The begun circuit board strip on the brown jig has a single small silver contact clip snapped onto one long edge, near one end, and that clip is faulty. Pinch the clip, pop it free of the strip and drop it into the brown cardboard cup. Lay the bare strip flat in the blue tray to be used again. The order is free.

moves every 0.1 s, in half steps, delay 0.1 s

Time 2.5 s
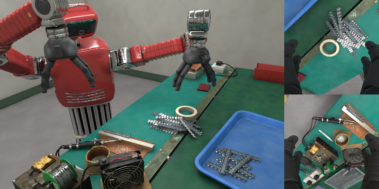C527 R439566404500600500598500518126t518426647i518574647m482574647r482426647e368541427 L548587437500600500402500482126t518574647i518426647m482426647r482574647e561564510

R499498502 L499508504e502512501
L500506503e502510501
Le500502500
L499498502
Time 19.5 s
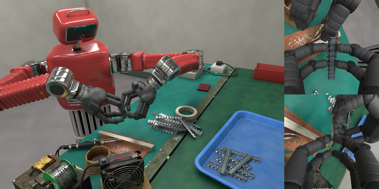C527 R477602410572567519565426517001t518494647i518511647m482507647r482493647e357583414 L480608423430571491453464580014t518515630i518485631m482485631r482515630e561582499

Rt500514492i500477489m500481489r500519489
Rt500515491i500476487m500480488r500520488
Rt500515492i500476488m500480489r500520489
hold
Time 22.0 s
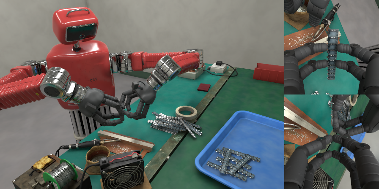C527 R476600404572567519565426517000t518495646i518509646m482505645r482495645e358582414 L481608423430571491453464580014t518515630i518486631m482485631r482515630e561581499

R488500487497500510500t500510496i500484493m500487494r500513494 L549496495502498491500
R484502481497500513500t500509495i500485493m500488494r500512494 L570498492505496485500i500507496m500508496r500492496
R478504473494500519500i500486494m500489495r500511495 L587496488504496483500t500496498m500507496
R473506467493498523500t500509496 L598496487506496481500
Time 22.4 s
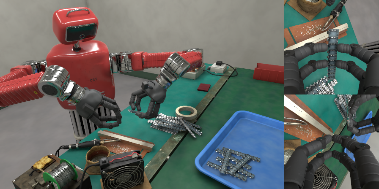C527 R473601400566573518571432519000t518494646i518509646m482506646r482494646e359579414 L493608421437577491448466579014t518516630i518486631m482486631r482515631e561581500

R472506462492500525500i500487494m500490495r500510495 L603496488505496478500
R470506461492500525500t500508496 L603496488505496478500e498486496
R470506461491500526500 L603496488505496478500e497484492
R470506461492500528500i500488495m500490496r500510496e526468509 L601498487505496478500e490488487
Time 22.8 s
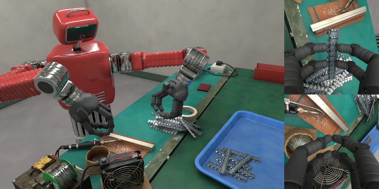C527 R466603392551585514582447523000t518494647i518509646m482506646r482494646e363574415 L516608418449586493441471576014t518516630i518486630m482486630r482515631e561579500

R470506464492500528500 L601500487507496480500e493490481
R472506465492500525500m500491496r500509496 L601504487507496480500e493488481
R476514469493500520500 L600510485505496478500
R481516473496500517500 L600512485505496478500
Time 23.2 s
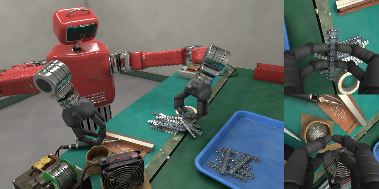C527 R459606384534594509590465525000t518494646i518509647m482506646r482494646e369568417 L539610414462592496435477573014t518516630i518486630m482486630r482515631e560576497

R486518483495500515500 L601510487505496478500
R491524492495500509500 L600510488505496478500i500506497m500506497
R494530495 L600512485505494478500
R497530497 L600512485505496478500
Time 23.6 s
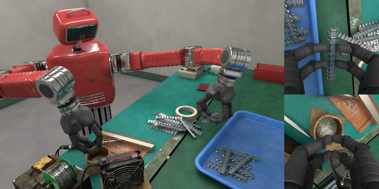C527 R456611380525597506593474526000t518494646i518509647m482506646r482494646e372569417 L561613411476597499430484570014t518516630i518486630m482486630r482515631e557575491

R500524503 L600514485505496478500
R500518503 L594516486504496480500
R499512502 L576524489503498481500
R500506500 L557534491502498486500
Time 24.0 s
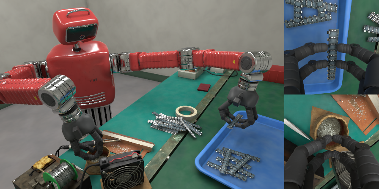C527 R456617380525597506593474526000t518494646i518509647m482506646r482494646e371572416 L583616408490599502426491567014t518516630i518486630m482486630r482515631e551573479

L536540494501498490500
R500498503 L517540496
L506532500
L500520500
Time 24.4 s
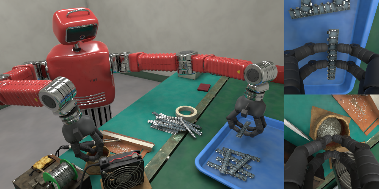C527 R456618380525597506593474526000t518494646i518509647m482506646r482494646e371573416 L589626407495600503425495566014t518516630i518486630m482486630r482515631e549577474

L499508502
L499500502
hold
hold
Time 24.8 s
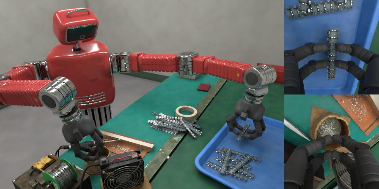C527 R456618380525597506593474526000t518494646i518509647m482506646r482494646e371573416 L589628407496600503425495566014t518516630i518486630m482486630r482515631e549578475

hold
Rt500506498i500491496m500493497r500507497
Rt500502499i500497499m500498499r500502499 L500500500
Rt500499500i500501500m500501500r500499500 L500506500
L502508501
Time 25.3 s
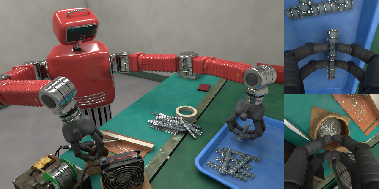C527 R456618380525597506593474526000t518493647i518509647m482506646r482494646e371573416 L589628407496600503425495566014t518516630i518486630m482486630r482515631e549578475

Ri500501500m500501500r500499500 L502506501
Rt500499500 L502506501
Rt500497500i500503500m500503500r500497500 L501508498
Rt500493500i500506500m500506500r500494500 L503508500
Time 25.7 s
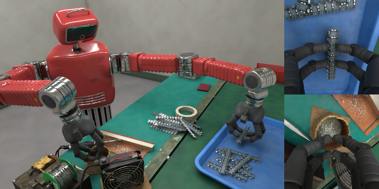C527 R456618380525597506593474526004t518491647i518511647m482508646r482492646e371573416 L590631406496600503425495566014t518516630i518486630m482486630r482515631e549579474

Rt500493500m500507500r500493500 L502508501
Ri500503500 L502506501
L502506501t500496497i500505498m500506498
L500506500
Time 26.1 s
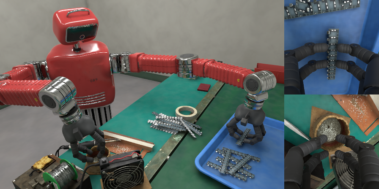C527 R456618380525597506593474526016t518484647i518516647m482515646r482485646e371573416 L590633406496600503425495566014t518516630i518486630m482486631r482515631e549580474

L500508500
L500506500
hold
L500500503
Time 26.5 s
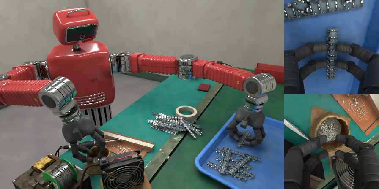C527 R456618380525597506593474526016t518484647i518516647m482515646r482485646e371573416 L590635406496600503425495566014t518515630i518485631m482485631r482515631e548581473

L500502503
hold
L499496502
hold
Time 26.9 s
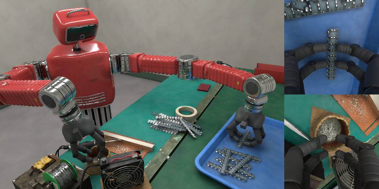C527 R456618380525597506593474526016t518484647i518516647m482515646r482485646e371573416 L590635406496600503425495566014t518515630i518485631m482485631r482515630e549582473

hold
hold
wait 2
R499490502 Lt500497498m500506497r500493497
R499484502 Lt500499499i500502499m500503499r500497499
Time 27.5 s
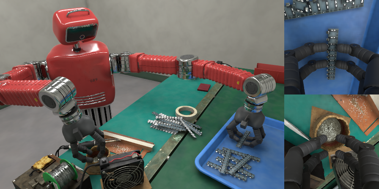C527 R456618380525597506593474526016t518484647i518516647m482515646r482485646e371573416 L590635406496600503425495566014t518515630i518485631m482485631r482515630e549581474

R500472503 L502494501t500501500i500499500m500500501r500501500
R497462503 L502488501m500499500
R492454506 L499476502t500501500r500501500
R487448512 L497462503t500503500i500496500m500496499r500503500
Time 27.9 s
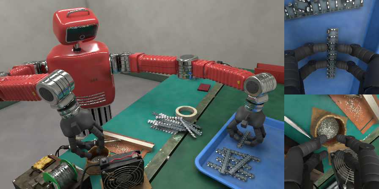C527 R456612380525597506593474526016t518484647i518516647m482515646r482485646e371571417 L591634406496600503425495566015t518516629i518485631m482485632r482516630e548581473

R481446516 L492444506t500507501i500493500m500493500r500507500
R479448516 L487432510t500507501i500492500m500492500r500508500
R477454515e482476503 L479430516
R480466514e482476503 L475434520i500497499
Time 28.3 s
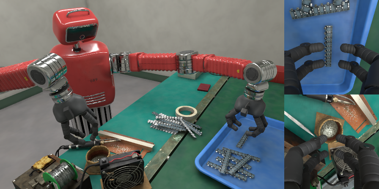C527 R452601383525597506593474526016t518484647i518516647m482515646r482485646e368566418 L588622407496600502425495566029t518523630i518478631m482478631r482522630e549576475

R485478511e486488501 L479450519r500501500
R491484508e493498499 L484468513
Re497498500 L492484506
hold
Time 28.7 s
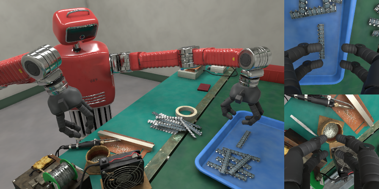C527 R449597384525597506593474526016t518484647i518516647m482515646r482485646e365563418 L584613410496600502425495566032t518524630i518476630m482476631r482524631e552572481

hold
hold
hold
hold
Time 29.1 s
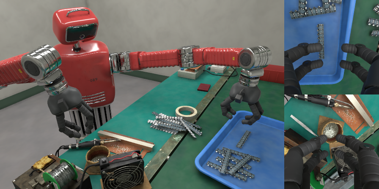C527 R449597384525597506593474526016t518484647i518516647m482515646r482485646e365562418 L584613410496600503425495566032t518524630i518476630m482476631r482524631e552572481

hold
hold
hold
hold
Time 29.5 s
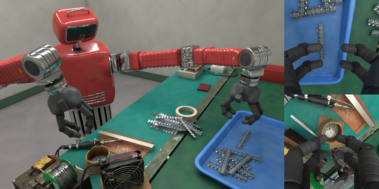C527 R449597384525597506593474526016t518484647i518516647m482515646r482485646e365562418 L584613410496600503425495566032t518524630i518476630m482476631r482524631e552572481

hold
hold
hold
hold
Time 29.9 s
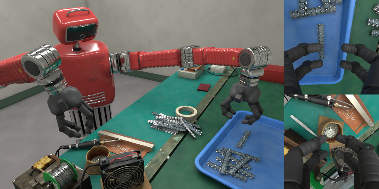C527 R449597384525597506593474526016t518484647i518516647m482515646r482485646e365562418 L584613410496600503425495566032t518524630i518476630m482476631r482524631e552572481

done
